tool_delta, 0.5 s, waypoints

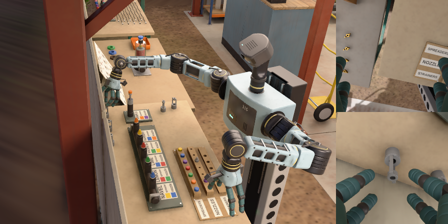R -268 1105 1809, -30 91 -30, 70 0 -71, 41, tips 19 -29 132, 19 29 131, -19 28 131, -19 -28 131. L 235 950 978, 0 100 0, -45 0 89, 112, tips 19 66 131, 19 -66 131, -19 -66 131, -19 66 131. Base. Camera 2076, 2 54 84, 100 -5 0

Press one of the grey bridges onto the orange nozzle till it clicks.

R504501569500500500501i500500500m500500500r500500500 L500500500 B500500500
